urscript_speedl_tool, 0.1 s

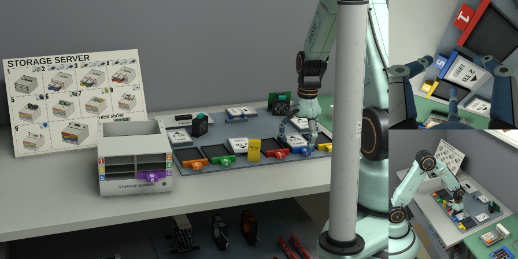R 351 720 1467, 0 100 0, -29 0 96, 88, tips 0 -52 146, 45 26 147, -45 26 146. Base. Camera 763, 1 43 90, 100 -2 0

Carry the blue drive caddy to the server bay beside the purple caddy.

speedl(in_tool([-0.003, -0.001, 0.051, 0.00, 0.00, 0.00]), a=5)
rq_move(98)
set_thumb([0.000, 0.000, 0.000])
set_index([0.000, 0.000, 0.000])
set_middle([0.000, 0.000, 0.000])
set_base([0.000, 0.000, 0.00])
